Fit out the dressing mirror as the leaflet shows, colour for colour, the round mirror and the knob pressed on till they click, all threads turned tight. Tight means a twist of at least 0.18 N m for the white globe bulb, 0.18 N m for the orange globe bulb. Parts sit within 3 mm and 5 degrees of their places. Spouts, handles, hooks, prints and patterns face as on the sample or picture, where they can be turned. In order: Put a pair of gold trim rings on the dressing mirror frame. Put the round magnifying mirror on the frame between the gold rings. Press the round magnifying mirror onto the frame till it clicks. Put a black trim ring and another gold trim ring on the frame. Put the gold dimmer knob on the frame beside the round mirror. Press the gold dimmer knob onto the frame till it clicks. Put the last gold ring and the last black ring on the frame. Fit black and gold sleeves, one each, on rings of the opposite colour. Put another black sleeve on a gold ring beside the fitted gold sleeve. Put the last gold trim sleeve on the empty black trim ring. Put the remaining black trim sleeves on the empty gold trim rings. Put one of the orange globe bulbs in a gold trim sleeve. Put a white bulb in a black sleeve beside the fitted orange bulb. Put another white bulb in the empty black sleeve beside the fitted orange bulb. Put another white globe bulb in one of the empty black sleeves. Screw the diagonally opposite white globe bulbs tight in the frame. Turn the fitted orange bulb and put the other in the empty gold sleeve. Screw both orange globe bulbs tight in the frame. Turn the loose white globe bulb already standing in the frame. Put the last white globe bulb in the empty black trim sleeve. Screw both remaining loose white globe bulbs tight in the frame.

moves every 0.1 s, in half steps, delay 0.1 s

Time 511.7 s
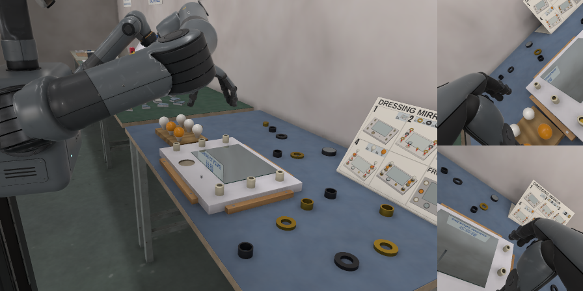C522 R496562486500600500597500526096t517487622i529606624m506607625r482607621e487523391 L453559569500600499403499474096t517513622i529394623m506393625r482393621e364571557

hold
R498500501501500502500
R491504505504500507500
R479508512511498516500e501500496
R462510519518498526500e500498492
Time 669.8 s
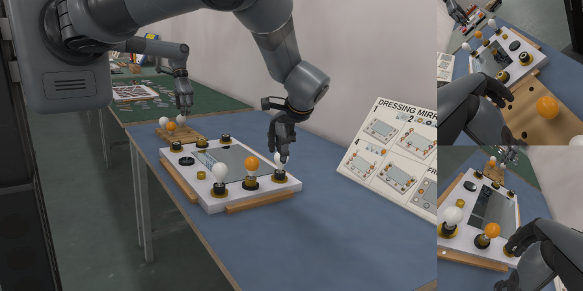C522 R541585447500600500490500599051t516513624i527581625m506580625r487540567e503490362 L463598605497600505455494589067t517495624i527412625m506411625r487460566e393524573

L489514572502486501500
L493518550502488501500
L496512524
L498504507
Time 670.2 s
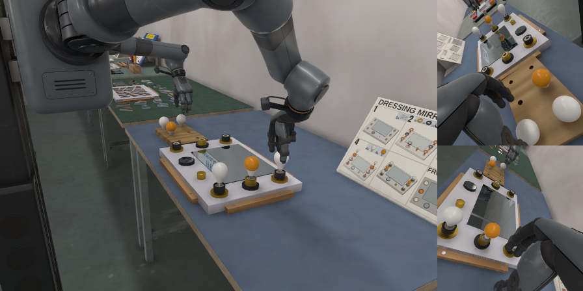C522 R541585447500600500490500599051t516513624i527581625m506580625r487540567e503490362 L460601619496600505446494584067t517495624i527412625m506411625r487460566e401528572

hold
hold
R484492509493500498500t500497500i500502500m500503500 L500518500t500497500i500502500m500503500
R463488517486502496500t500492500i501508500m500508500 L502538499t500494500i500505500m500505500
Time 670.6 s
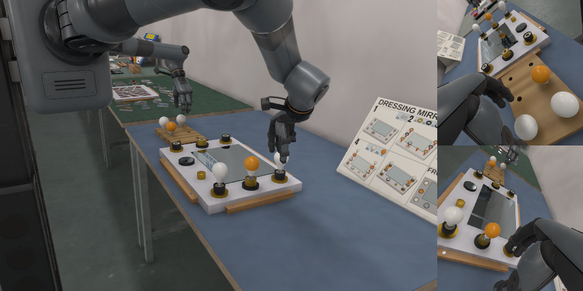C522 R541585447500600500490500599052t516513624i527581625m506581625r487540567e503489362 L460602619496600506446493584067t517495624i527412625m506411625r487460566e402529572

R441494527482502495500 L502546499m500505500
R423502535477502494500 L500546500t500495500i500505500m500505500
R410508540473500493500 L500536500t500496500i500505500m500505500
R406512541473502491500e525478557 L500524500t500496500i500505500m500505500
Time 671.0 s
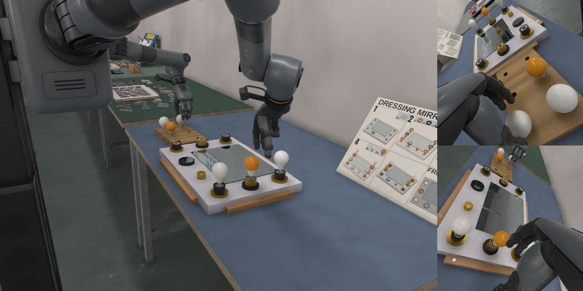C522 R527584453504599484491516598067t516505624i527588625m506588625r487540567e505482368 L461612619496600505446493584055t517489624i527418625m506418625r487460566e408533569

R412516540473502491500e530488568 Lt500496500i500505500m500505500
R419518536475502493500e531500572 Lt500496500i500505500m500506500
R435522529482502495500e526506568 L500500500t500496500i500505500m500506500
R457522518486502496500 Lt500496500i499505500m500506500
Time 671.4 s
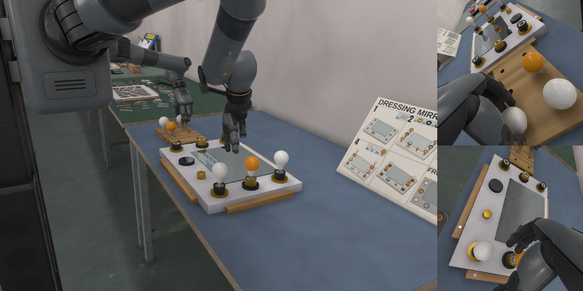C522 R508588460510593465494536593067t516505624i527588625m506588625r487540567e511481384 L461614619496600506446493584043t517484624i526424625m506425625r487460566e409534569

R479514508 Lt500496500i499505500m500506500
Lt499500500i500501500m500501500
L500498500t500492499i500503499m500503498r500500499
L500494500t501484497i500506498m500506497r500500497
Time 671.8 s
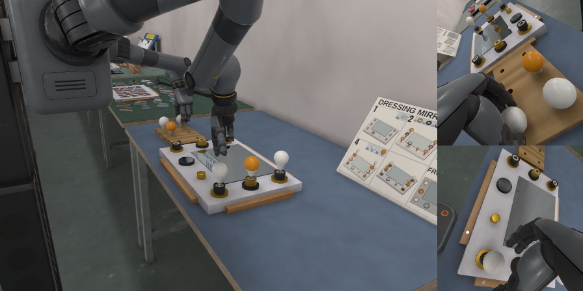C522 R504590462511591460495541591067t516505624i527588625m506588625r487540567e513482388 L461614619496600506446493584040t517484624i526427625m506428625r487460566e409534569

L500484500t502479496i499509498m500509497
L502472499r500500497
L508456491500494500500t502480496i499510498m500510497r500500497
L517446480500486500500r500500497e445470512
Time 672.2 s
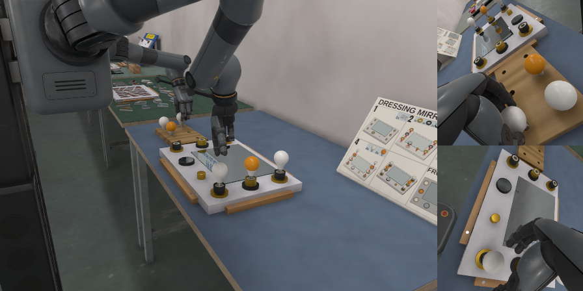C522 R504590462511591460495540591067t516505624i527588625m506588625r487540567e512482387 L461609619496600506445493583037t517482623i526428624m506429624r487460563e403531571

L537454460500476500500r500500497e445468510
L558468440499466498500e450472508
L568478431499460498500r500499497
R500500500 L570482430499460498500
